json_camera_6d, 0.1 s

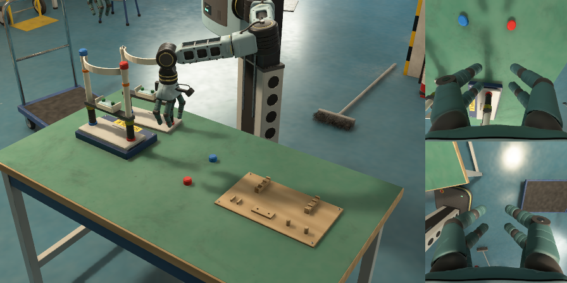R -503 -578 2341, 0 85 52, -71 -37 60, 29, tips 18 -23 131, 19 23 131, -19 23 131, -19 -22 131. L -142 -78 1741, -1 86 51, -46 45 -76, 45, tips 19 31 131, 19 -31 131, -19 -30 131, -19 31 131. Base. Camera 1787, 0 -85 -52
{"right": {"position": [-0.503, -0.578, 2.341], "rotation": [-0.707, 0.370, -0.602, -0.707, -0.371, 0.602], "gripper": 0.029, "thumb": [0.018, -0.023, 0.131], "index": [0.019, 0.023, 0.131], "middle": [-0.019, 0.023, 0.131], "ring": [-0.019, -0.022, 0.131]}, "left": {"position": [-0.142, -0.078, 1.741], "rotation": [0.885, 0.243, -0.397, -0.465, 0.448, -0.763], "gripper": 0.045, "thumb": [0.019, 0.031, 0.131], "index": [0.019, -0.031, 0.131], "middle": [-0.019, -0.030, 0.131], "ring": [-0.019, 0.031, 0.131]}, "base": [0.000, 0.000, 0.000]}

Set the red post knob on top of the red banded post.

{"right": {"position": [-0.503, -0.578, 2.341], "rotation": [-0.707, 0.370, -0.602, -0.707, -0.371, 0.603], "gripper": 0.030, "thumb": [0.018, -0.023, 0.131], "index": [0.019, 0.023, 0.131], "middle": [-0.019, 0.023, 0.131], "ring": [-0.019, -0.023, 0.131]}, "left": {"position": [-0.119, 0.002, 1.733], "rotation": [0.881, 0.246, -0.403, -0.472, 0.447, -0.760], "gripper": 0.045, "thumb": [0.019, 0.031, 0.131], "index": [0.019, -0.031, 0.130], "middle": [-0.019, -0.031, 0.131], "ring": [-0.019, 0.031, 0.130]}, "base": [0.000, 0.000, 0.000]}
